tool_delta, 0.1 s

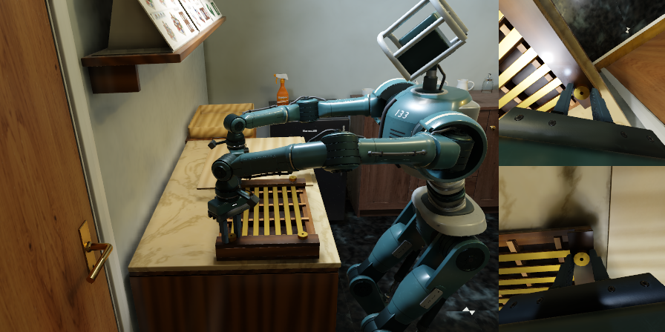R -70 635 1375, 0 100 0, -13 0 99, 30. L -80 635 994, 0 100 0, -76 0 -65, 33. Base. Camera 708, -2 39 92, 100 4 0

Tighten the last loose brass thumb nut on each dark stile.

R500500500500500490470 L500500500500500490467 B500500500
